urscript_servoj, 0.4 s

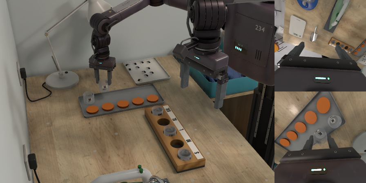R joints 102 81 -119 80 -73 5 53, 415 -555 905, 1 0 -100, 60 -80 0, 47. L joints 145 6 -146 64 -84 66 123, 558 178 1269, 0 0 -100, 0 -100 0, 110. Torso joints 766. Base. Camera 1148 722 1774, -49 -68 -53, -81 59 -1
servoj([1.7791, 1.4107, -2.0757, 1.4011, -1.2714, 0.0808, 0.9206]) # right
rq_move(146) # right
servoj([2.5254, 0.1113, -2.5432, 1.1244, -1.4684, 1.1551, 2.1390]) # left
rq_move(0) # left
set_torso([0.766])
set_base([0.000, 0.000, 0.0000])

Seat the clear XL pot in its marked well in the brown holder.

servoj([1.7817, 1.4746, -2.0058, 1.7282, -1.3419, -0.0163, 1.1716]) # right
rq_move(153) # right
servoj([2.5242, 0.1101, -2.5443, 1.1224, -1.4680, 1.1560, 2.1384]) # left
